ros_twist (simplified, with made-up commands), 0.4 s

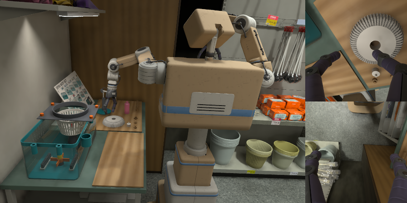R 391 -119 474, 0 0 -100, 0 100 0, 126, tips 0 -74 146, 0 74 147. L 326 502 108, -17 7 -98, 88 -45 -19, 60, tips 0 39 146, 0 -38 147. Base. Camera -992 333 711, 93 -8 -37, -5 -100 7

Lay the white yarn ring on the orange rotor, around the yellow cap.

right_twist: {linear: {x: 0.000, y: 0.000, z: 0.000}, angular: {x: 0.00, y: 0.00, z: 0.00}}
right_gripper: {position: 0.126}
right_thumb: {thumb_x: 0.000, thumb_y: 0.000, thumb_z: 0.000}
right_index: {index_x: 0.000, index_y: 0.000, index_z: 0.000}
left_twist: {linear: {x: 0.002, y: -0.001, z: -0.077}, angular: {x: 0.02, y: 0.01, z: -0.33}}
left_gripper: {position: 0.060}
left_thumb: {thumb_x: 0.000, thumb_y: 0.000, thumb_z: 0.000}
left_index: {index_x: 0.000, index_y: 0.000, index_z: 0.000}
cmd_vel: {linear: {x: 0.000, y: 0.000}, angular: {z: 0.000}}
